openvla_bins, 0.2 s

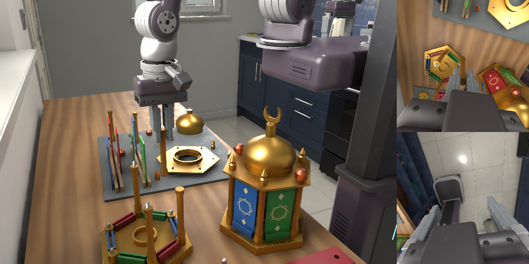R 506 -350 1178, 0 92 39, 92 -15 36, 94. L -74 5 664, 0 92 40, 92 -15 35, 14. Base. Camera 464, 0 -92 -39

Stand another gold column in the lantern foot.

128 128 128 128 128 128 255 136 154 117 128 128 128 1 128 128 128
